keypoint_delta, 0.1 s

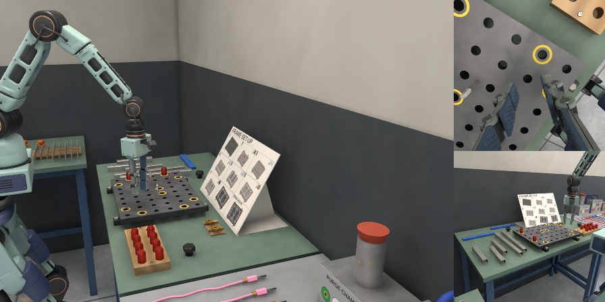R -309 530 1319, 0 100 0, -42 0 -91, 34. Base. Camera 1454, 0 29 96, 100 1 0

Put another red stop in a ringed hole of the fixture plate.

R518503453502500498501500498
